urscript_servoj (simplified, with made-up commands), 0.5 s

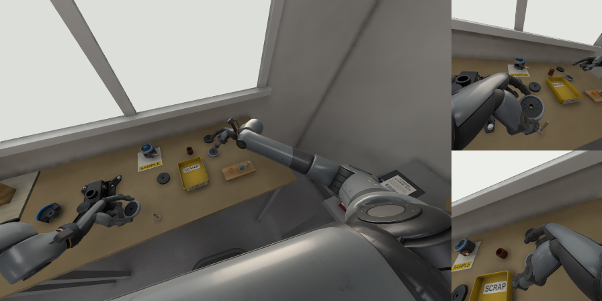R joints 25 46 -42 99 54 -39 77, 617 -99 106, -4 79 -61, 94 -19 -30, 51, tips 17 0 124, 28 92 125, 6 44 74, -13 40 67. L joints 7 107 -52 120 -141 -15 -81, 379 268 114, 5 -73 -68, -99 -13 7, 35, tips 16 -11 124, 27 -81 125, 6 -45 64, -13 -42 57. Torso joints 715. Base. Camera 123 -20 664, 60 -17 -78, -27 -96 0
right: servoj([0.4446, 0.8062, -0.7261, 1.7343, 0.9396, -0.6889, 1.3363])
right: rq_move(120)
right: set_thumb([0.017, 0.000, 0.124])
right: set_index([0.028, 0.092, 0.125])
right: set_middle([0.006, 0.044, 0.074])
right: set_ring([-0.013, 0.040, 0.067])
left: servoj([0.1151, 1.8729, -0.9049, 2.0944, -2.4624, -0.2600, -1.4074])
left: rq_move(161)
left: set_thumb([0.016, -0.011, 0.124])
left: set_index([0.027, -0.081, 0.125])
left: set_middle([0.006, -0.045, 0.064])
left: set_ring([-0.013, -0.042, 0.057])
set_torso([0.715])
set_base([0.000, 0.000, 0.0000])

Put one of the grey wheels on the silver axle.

right: servoj([0.4318, 0.8017, -0.7946, 1.6190, 0.7966, -0.5383, 1.1290])
right: rq_move(118)
left: servoj([0.0196, 1.8479, -0.8124, 2.1487, -2.2796, -0.0614, -1.7331])
left: rq_move(202)
left: set_thumb([0.019, -0.024, 0.122])
left: set_index([0.026, -0.068, 0.123])
left: set_ring([-0.013, -0.041, 0.057])
set_base([0.000, 0.000, 0.0003])
